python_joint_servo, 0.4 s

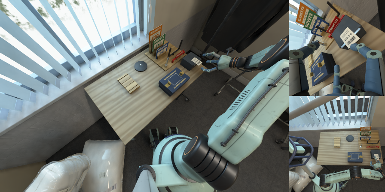R joints 46 47 81 70 71 46, 530 -287 143, 60 57 -56, -36 -43 -83, 87, tips 0 -59 147, 41 24 147, -41 24 147. Torso joints 226. Base. Camera 35 206 690, 42 -3 -91, -7 -100 0
arm.servo_j([0.808, 0.823, 1.406, 1.230, 1.246, 0.795])
arm.gripper.move(0.087)
arm.move_thumb(0.000, -0.059, 0.147)
arm.move_index(0.041, 0.024, 0.147)
arm.move_middle(-0.041, 0.024, 0.147)
torso.move(0.226)
base.move(0.000, 0.000, 0.000)

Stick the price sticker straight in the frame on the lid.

arm.servo_j([0.852, 1.029, 1.273, 1.451, 1.334, 0.767])
arm.gripper.move(0.054)
arm.move_thumb(0.000, -0.043, 0.147)
arm.move_index(0.026, 0.015, 0.147)
arm.move_middle(-0.025, 0.014, 0.147)
